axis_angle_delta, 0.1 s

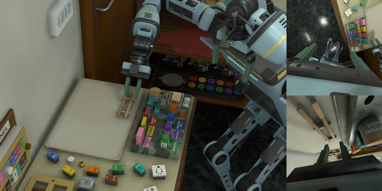R 510 -256 73, 50 48 -72, -68 73 1, 34. L 399 159 434, 0 -1 -100, 22 -98 1, 110. Base. Camera 1214 968 1255, -40 -65 -64, -86 51 3

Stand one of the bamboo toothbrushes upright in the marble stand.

right position: 0.0 -0.4 -1.8; rotation: 0.14 -0.27 0.95 3.7
left position: 0.0 0.0 0.0
base: 0.0 0.0 0.0
